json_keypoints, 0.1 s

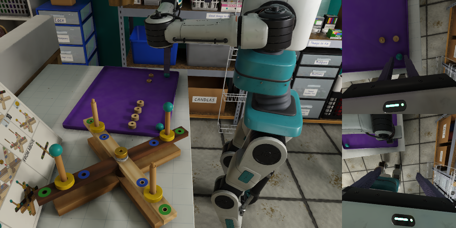R 277 -128 347, 0 0 -100, 0 -100 0, 128. L 425 -54 49, 0 0 -100, 24 -97 0, 37. Base. Camera 102 991 568, 22 -79 -57, -95 -29 3
{"right": {"points": [277.4, -128.3, 467.0, 277.4, -54.0, 347.2, 277.3, -202.0, 346.9]}, "left": {"points": [425.6, -54.2, 169.3, 432.4, -81.9, 49.3, 418.5, -26.6, 49.3]}, "base": [0.0, 0.0, 0.000]}

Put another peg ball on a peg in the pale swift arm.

{"right": {"points": [277.7, -128.2, 467.0, 277.7, -54.0, 347.1, 277.6, -202.0, 346.8]}, "left": {"points": [426.3, -55.0, 153.3, 433.2, -82.6, 33.3, 419.3, -27.4, 33.3]}, "base": [-0.1, 0.0, 0.000]}
